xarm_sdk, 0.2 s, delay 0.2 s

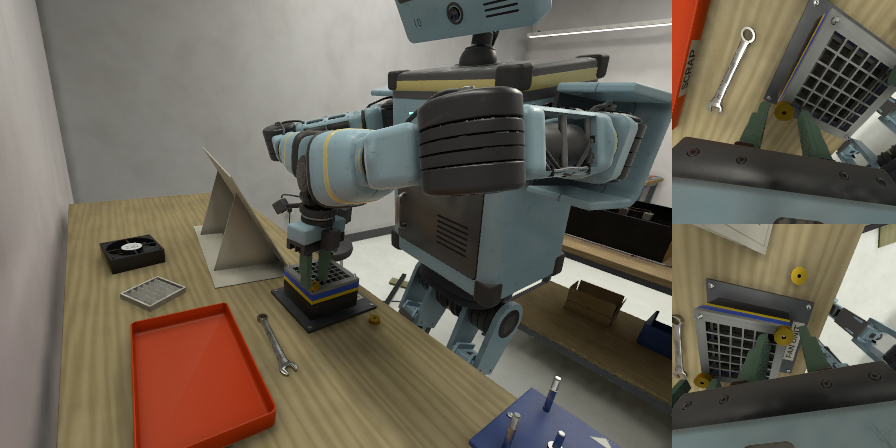R 276 -112 99, 0 0 -100, -83 -56 0, 37. L 365 7 101, 0 0 -100, -93 -38 0, 37. Base. Camera 621 542 432, -45 -82 -34, -89 46 8
right.set_servo_cartesian([275.9, -111.9, 99.5, 179.8, 0.0, -56.2])
right.set_gripper_position(289)
left.set_servo_cartesian([365.1, 7.1, 101.1, 179.9, 0.2, -67.8])
left.set_gripper_position(289)
base.move(0.0, 0.0, 0.0)

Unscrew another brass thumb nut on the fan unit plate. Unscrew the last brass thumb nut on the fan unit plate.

right.set_servo_cartesian([275.8, -111.9, 90.2, 179.7, 0.0, -56.4])
left.set_servo_cartesian([364.9, 7.1, 91.2, 179.9, 0.1, -68.1])
base.move(-0.2, 0.2, 0.0)
